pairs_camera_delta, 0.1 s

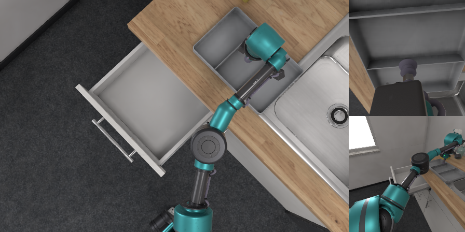R 221 -171 1057, 1 9 100, 59 -81 7, 40. Camera 2017, 0 -12 -99

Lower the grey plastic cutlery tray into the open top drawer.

position x=+4 y=-1 z=+0 rotation rx=+0.1 ry=-0.1 rz=+0.4
